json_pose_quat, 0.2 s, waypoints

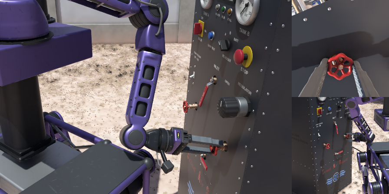R 420 310 569, 71 67 -22, -48 23 -85, 45. Camera 654 -389 1056, -51 75 -42, 82 57 3
{"arm": {"position": [0.420, 0.310, 0.569], "rotation": [0.618, -0.616, 0.480, -0.092], "gripper": 0.045}}

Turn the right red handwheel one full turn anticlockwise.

{"arm": {"rotation": [0.615, -0.632, 0.460, -0.110], "gripper": 0.035}}
